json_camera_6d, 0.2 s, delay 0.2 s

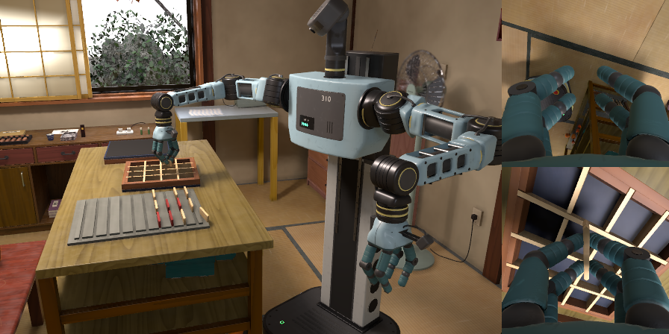R -321 -28 1698, 2 96 28, -79 19 -59, 0, tips 18 -7 130, 19 9 131, -19 9 131, -19 -7 130. L 277 227 900, 3 96 27, -86 17 -49, 24, tips 19 20 131, 19 -20 131, -19 -20 130, -19 21 131. Base. Camera 587, 0 -95 -31
{"right": {"position": [-0.321, -0.028, 1.698], "rotation": [0.616, 0.203, -0.761, -0.788, 0.188, -0.587], "gripper": 0.000, "thumb": [0.018, -0.007, 0.130], "index": [0.019, 0.009, 0.131], "middle": [-0.019, 0.009, 0.131], "ring": [-0.019, -0.007, 0.130]}, "left": {"position": [0.277, 0.227, 0.900], "rotation": [0.513, 0.219, -0.830, -0.858, 0.167, -0.486], "gripper": 0.024, "thumb": [0.019, 0.020, 0.131], "index": [0.019, -0.020, 0.131], "middle": [-0.019, -0.020, 0.130], "ring": [-0.019, 0.021, 0.131]}, "base": [0.000, 0.000, 0.000]}

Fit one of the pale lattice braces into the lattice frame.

{"right": {"position": [-0.336, -0.054, 1.799], "rotation": [0.771, 0.145, -0.621, -0.636, 0.237, -0.734], "gripper": 0.000, "thumb": [0.018, 0.020, 0.111], "index": [0.019, -0.033, 0.095], "middle": [-0.019, -0.033, 0.095], "ring": [-0.019, 0.033, 0.096]}, "left": {"position": [0.277, 0.227, 0.900], "rotation": [0.513, 0.219, -0.830, -0.858, 0.168, -0.486], "gripper": 0.024, "thumb": [0.019, 0.021, 0.131], "index": [0.019, -0.021, 0.131], "middle": [-0.019, -0.020, 0.130], "ring": [-0.019, 0.021, 0.131]}, "base": [0.000, 0.000, 0.000]}
